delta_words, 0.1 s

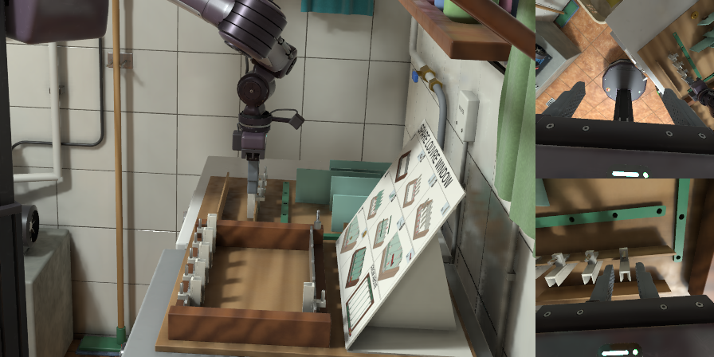R -8 581 1691, 0 100 0, -4 0 -100, 30. L -143 190 2022, 0 100 0, 68 0 -74, 110. Base. Camera 669, 1 32 95, 100 -4 0

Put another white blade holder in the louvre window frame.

R down 5 near 1 L right 0 B500500500
